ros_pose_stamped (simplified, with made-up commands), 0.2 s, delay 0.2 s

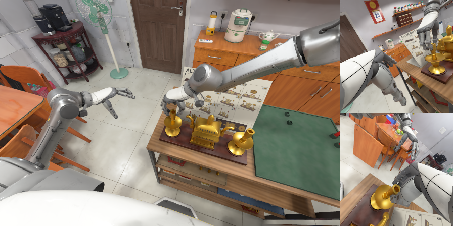R 502 129 176, 0 0 -100, -3 100 0, 31, tips 15 27 134, 26 74 135, 6 75 136, -11 43 71. L 468 362 177, 25 -38 -89, -88 30 -38, 104, tips 9 10 133, 25 -112 135, 6 -113 135, -11 -113 131. Base. Camera 127 26 652, 60 19 -78, 30 -95 0
right_pose: {position: {x: 0.5025, y: 0.1287, z: 0.1758}, orientation: {x: 0.017, y: -1.000, z: 0.000, w: 0.001}}
right_gripper: {position: 0.0311}
right_thumb: {thumb_x: 0.0147, thumb_y: 0.0268, thumb_z: 0.1338}
right_index: {index_x: 0.0256, index_y: 0.0736, index_z: 0.1351}
right_middle: {middle_x: 0.0064, middle_y: 0.0746, middle_z: 0.1356}
right_ring: {ring_x: -0.0107, ring_y: 0.0431, ring_z: 0.0708}
left_pose: {position: {x: 0.4685, y: 0.3620, z: 0.1773}, orientation: {x: 0.543, y: -0.807, z: 0.234, w: 0.002}}
left_gripper: {position: 0.1037}
left_thumb: {thumb_x: 0.0088, thumb_y: 0.0100, thumb_z: 0.1331}
left_index: {index_x: 0.0249, index_y: -0.1124, index_z: 0.1349}
left_middle: {middle_x: 0.0065, middle_y: -0.1126, middle_z: 0.1353}
left_ring: {ring_x: -0.0113, ring_y: -0.1132, ring_z: 0.1313}
base: {forward: 0.0000, left: 0.0000, turn_left: 0.000}

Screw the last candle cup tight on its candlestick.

right_pose: {position: {x: 0.5059, y: 0.1272, z: 0.1776}, orientation: {x: 0.017, y: -1.000, z: 0.000, w: 0.002}}
right_gripper: {position: 0.0240}
right_thumb: {thumb_x: 0.0157, thumb_y: 0.0308, thumb_z: 0.1338}
right_index: {index_x: 0.0256, index_y: 0.0696, index_z: 0.1351}
right_middle: {middle_x: 0.0063, middle_y: 0.0696, middle_z: 0.1346}
right_ring: {ring_x: -0.0107, ring_y: 0.0431, ring_z: 0.0709}
left_pose: {position: {x: 0.4686, y: 0.3621, z: 0.1772}, orientation: {x: 0.543, y: -0.806, z: 0.234, w: 0.002}}
base: {forward: 0.0001, left: -0.0001, turn_left: 0.000}
